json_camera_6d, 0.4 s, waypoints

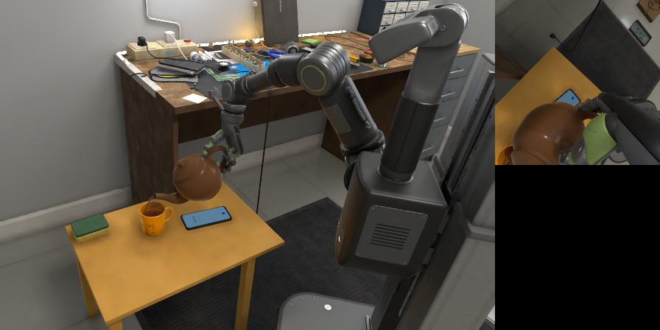R -99 -16 1148, -66 75 -4, 55 51 66, 72, tips 16 12 114, 26 98 110, 7 101 114, -12 48 56, -26 45 51. Camera 824, 8 -84 -53
{"arm": {"position": [-0.099, -0.016, 1.148], "rotation": [-0.515, -0.412, 0.752, 0.549, 0.514, 0.659], "gripper": 0.072, "thumb": [0.016, 0.012, 0.114], "index": [0.026, 0.098, 0.110], "middle": [0.007, 0.101, 0.114], "ring": [-0.012, 0.048, 0.056], "little": [-0.026, 0.045, 0.051]}}

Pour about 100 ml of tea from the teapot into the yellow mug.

{"arm": {"position": [-0.100, -0.021, 1.142], "rotation": [-0.514, -0.414, 0.751, 0.560, 0.502, 0.660], "gripper": 0.057, "thumb": [0.019, 0.047, 0.106], "index": [0.021, 0.082, 0.113], "middle": [0.010, 0.073, 0.114], "ring": [-0.012, 0.047, 0.056], "little": [-0.026, 0.045, 0.051]}}
